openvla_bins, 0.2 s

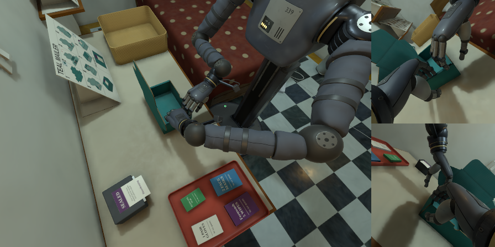R 34 -52 751, -32 68 66, -65 35 -68, 43, tips 15 17 124, 21 76 125, 4 74 127, -13 77 121, -27 78 110. L -25 1 717, -12 32 94, 45 86 -24, 44, tips 15 -17 124, 21 -76 125, 5 -76 124, -13 -77 122, -28 -79 109. Camera 1513, 3 -48 -88

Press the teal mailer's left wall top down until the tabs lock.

128 123 116 128 128 128 98 128 128 128 128 128 128 128 128 128 128 128 128 128 128 128 128 132 136 128 128 128 117 128 128 128 128 128 128 128 128 128 128 128 128 128 128 128
